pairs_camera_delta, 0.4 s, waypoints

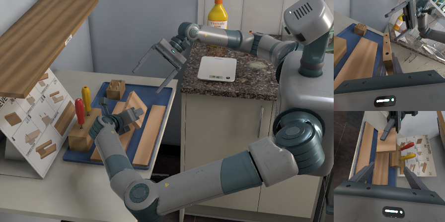R -79 -119 1879, -65 76 -10, -74 -65 -19, 109. L -110 8 1781, 38 -20 90, 81 -40 -43, 18. Base. Camera 1136, 0 -83 -56

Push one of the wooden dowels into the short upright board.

R: position x=-33 y=-11 z=+38 rotation rx=-8.5 ry=+17.1 rz=+4.7 grip=-37 | L: position x=-17 y=+65 z=-58 rotation rx=+3.2 ry=-10.1 rz=+15.4 grip=-18 | base forward=+0 left=+0 turn_left=+0.0
